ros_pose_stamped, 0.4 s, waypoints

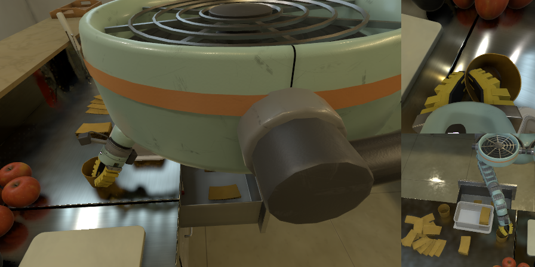R 22 587 251, -34 59 -74, 87 50 0, 1. Camera -386 303 725, 77 0 -63, -3 -100 -5
pose: {position: {x: 0.0219, y: 0.5872, z: 0.2511}, orientation: {x: -0.467, y: -0.806, z: -0.181, w: 0.314}}
gripper: {position: 0.0008}

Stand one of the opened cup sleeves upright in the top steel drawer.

pose: {position: {x: 0.0211, y: 0.5869, z: 0.3783}, orientation: {x: -0.467, y: -0.806, z: -0.181, w: 0.315}}
gripper: {position: 0.0000}
